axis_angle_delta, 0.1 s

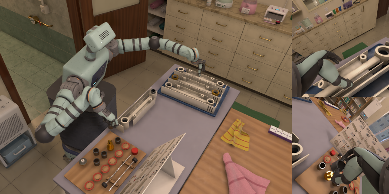R 403 -345 992, -1 -1 -100, 98 -19 0, 16, tips 14 19 91, 14 58 92, 5 38 53. L 748 380 931, 32 -15 -94, -16 -98 11, 66, tips 13 0 104, 18 -79 105, 3 -79 105. Base. Camera 821 -1034 1968, -23 68 -69, 93 36 4

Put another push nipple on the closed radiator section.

right position: 0.5 4.3 0.4; rotation: 0.04 -0.03 1.00 9.4; gripper: 0.1; thumb: 0.0 0.5 -0.2; index: 0.1 -0.8 -0.3
left position: 0.0 0.0 0.0; gripper: 6.6; thumb: 0.0 0.0 0.0; index: 0.0 0.0 0.0; middle: 0.0 0.0 0.0
base: 0.0 0.0 0.0
